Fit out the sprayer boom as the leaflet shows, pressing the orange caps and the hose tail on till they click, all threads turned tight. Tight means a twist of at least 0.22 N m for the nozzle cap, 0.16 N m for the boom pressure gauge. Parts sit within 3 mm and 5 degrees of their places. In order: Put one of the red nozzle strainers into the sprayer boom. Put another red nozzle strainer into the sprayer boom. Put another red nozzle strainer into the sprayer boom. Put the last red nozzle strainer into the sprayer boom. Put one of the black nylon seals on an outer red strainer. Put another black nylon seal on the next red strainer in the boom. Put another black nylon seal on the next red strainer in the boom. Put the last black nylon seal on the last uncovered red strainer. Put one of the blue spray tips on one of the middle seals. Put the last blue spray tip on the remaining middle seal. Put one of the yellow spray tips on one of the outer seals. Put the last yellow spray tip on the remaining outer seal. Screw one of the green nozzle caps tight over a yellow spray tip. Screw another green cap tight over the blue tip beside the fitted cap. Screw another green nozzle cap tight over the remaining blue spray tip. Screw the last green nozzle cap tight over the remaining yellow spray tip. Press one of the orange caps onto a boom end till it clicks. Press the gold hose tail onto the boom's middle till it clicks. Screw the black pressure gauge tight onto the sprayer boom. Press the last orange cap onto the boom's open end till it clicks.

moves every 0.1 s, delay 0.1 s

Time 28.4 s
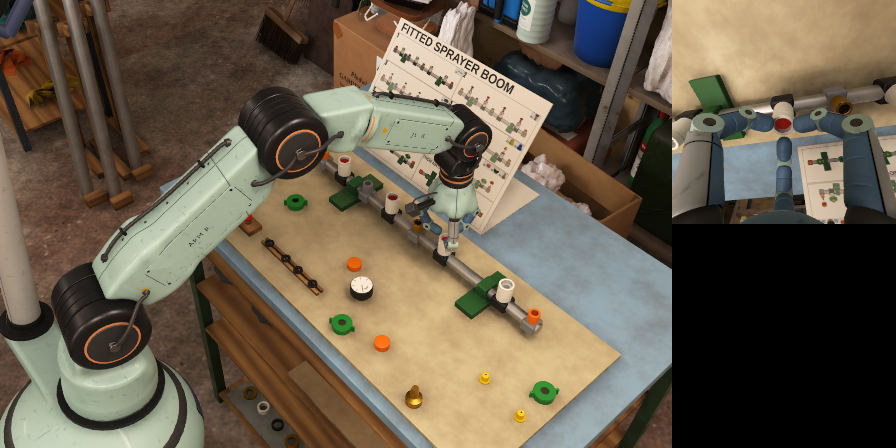C545 R554753493501600500499500600024t500479633i517510633m483510632e482661454

hold
hold
R500494500
R498487500
R485487504
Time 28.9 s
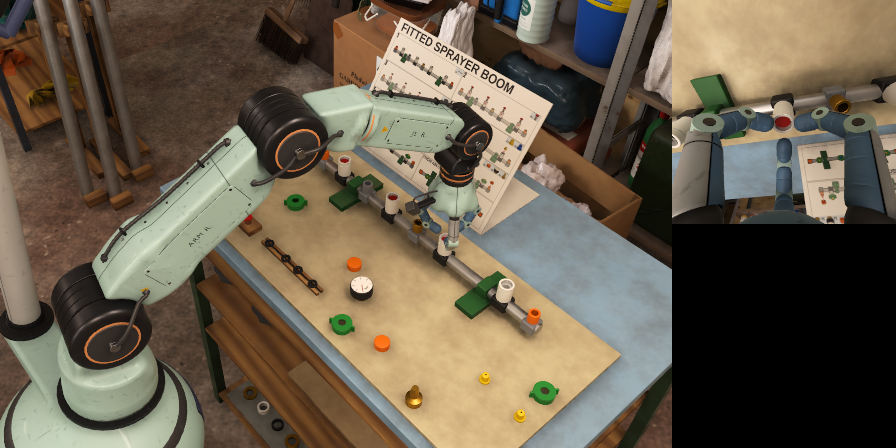C545 R554752493501600500499500600026t500479633i518511633m482511632e482661454

R470491508t500499500i501500500m499500500
R457496511500499500500
R450501513
R447505513500498500500
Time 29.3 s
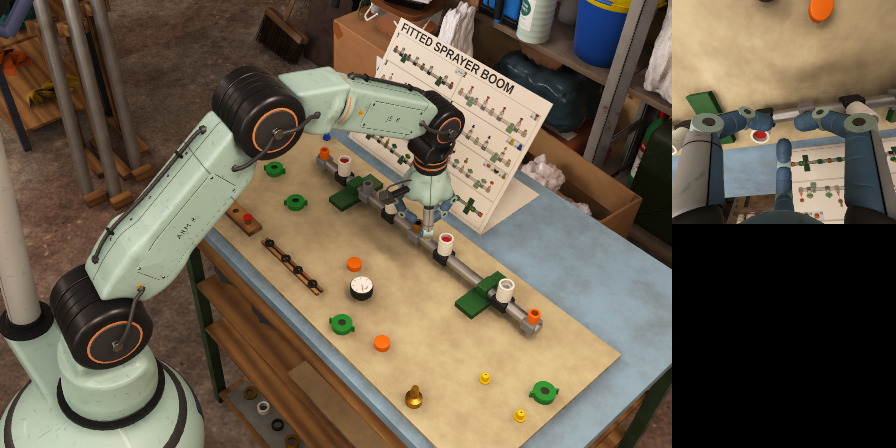C545 R539749497501600500498500600027t500478633i519511633m481511632e474652454

R447506513500497500500
R447507513500497501500
R447507514500497501500
R448507514500497501500
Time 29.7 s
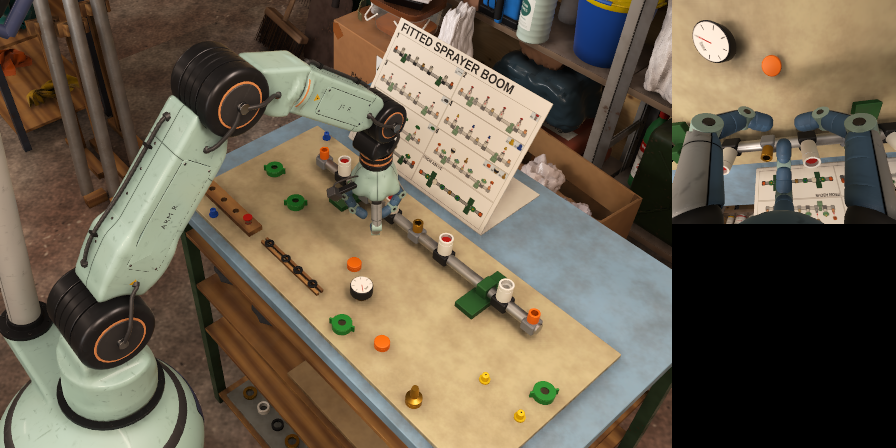C545 R516752503502600500494500600027t500478633i519511633m481511632e462643454

R448507513500497501500
R448508513500498501500
R448508514500498501500
R448508514500497501500
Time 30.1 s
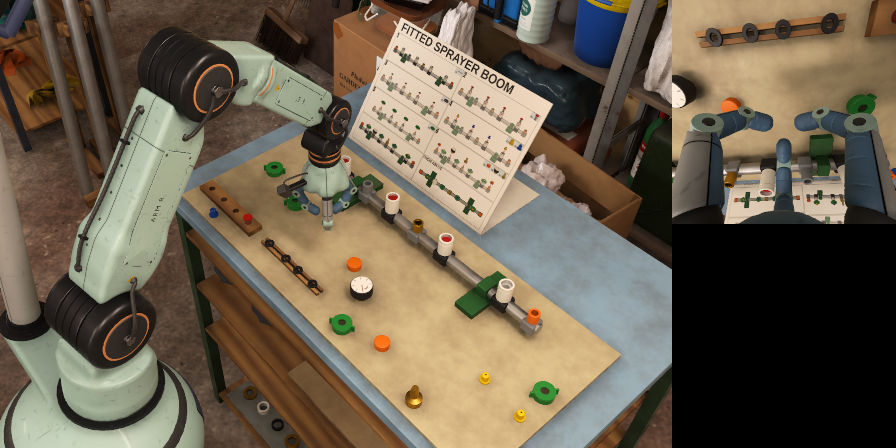C545 R496755508502600500491500600027t500478633i519511633m481511632e452638456

R448507514500497501500
R448506513500497501500
R449506513500497501500
R456505511500497501500
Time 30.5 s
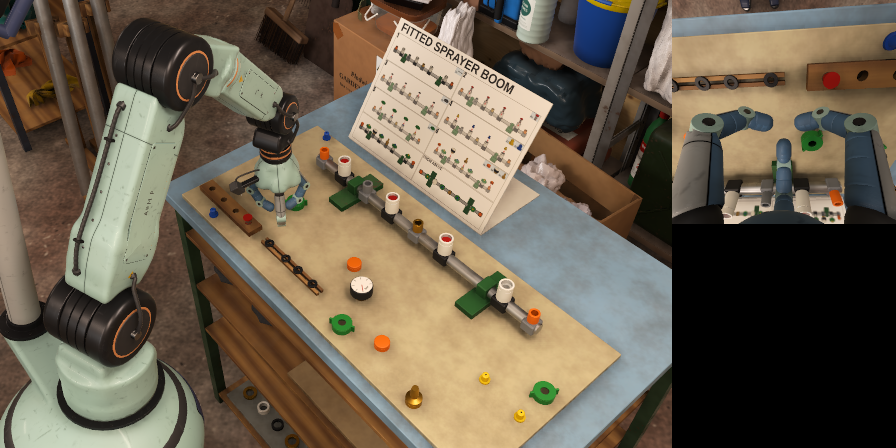C545 R470758514501600500486500599027t500478633i519511633m481511632e443636458

R466503509501497501500
R477502506
R487501503500499500500
R495500502500499500500
